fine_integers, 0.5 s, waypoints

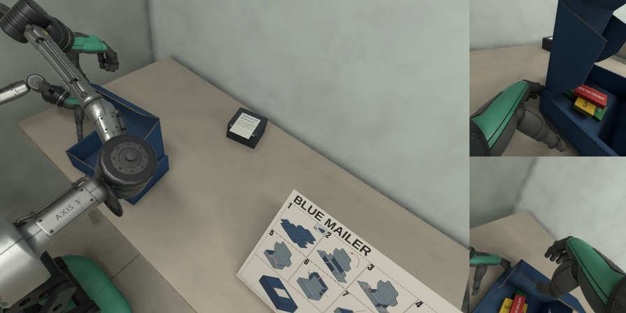R 479 158 313, 10 3 -99, 96 26 10, 51, tips 15 14 124, 21 80 125, 4 80 125, -13 81 122, -28 83 109. L 461 221 52, -16 -65 -74, -96 27 -3, 96, tips 15 13 123, 22 -106 124, 4 -106 125, -13 -106 122, -28 -103 103. Base. Camera 209 -495 775, 54 35 -76, 66 -74 13
47875,15772,31321,18709,24467,1339,5133,1460,1387,12431,2102,8012,12548,396,8029,12550,-1258,8117,12188,-2801,8309,10914,46076,22109,5223,15054,-19987,6148,9600,1475,1256,12285,2156,-10559,12387,409,-10637,12531,-1287,-10640,12163,-2785,-10266,10319,0,0,0

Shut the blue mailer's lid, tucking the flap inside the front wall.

50187,16273,30257,18453,24800,1080,5203,1473,1361,12431,2107,8005,12551,401,8023,12579,-1262,8145,12185,-2795,8293,10917,45559,22041,5175,15242,-19871,6219,9600,1480,1259,12312,2078,-10559,12416,415,-10653,12516,-1290,-10658,12159,-2816,-10482,10258,10,0,0
